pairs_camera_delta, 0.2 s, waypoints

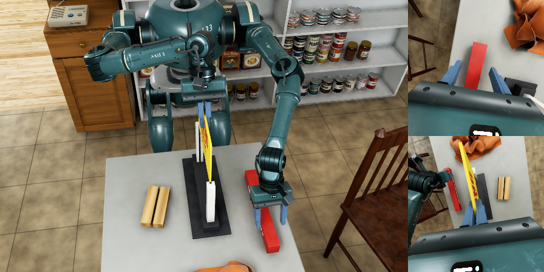R 3 -36 1019, 5 91 41, -99 10 -10, 4. L 194 251 1110, 6 89 44, -99 12 -11, 64. Base. Camera 1045, 0 -70 -72

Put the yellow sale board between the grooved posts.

R: position x=+0 y=+7 z=+8 grip=-4 | L: rotation rx=+0.0 ry=-0.1 rz=+0.0 | base forward=+0 left=+0 turn_left=+0.0
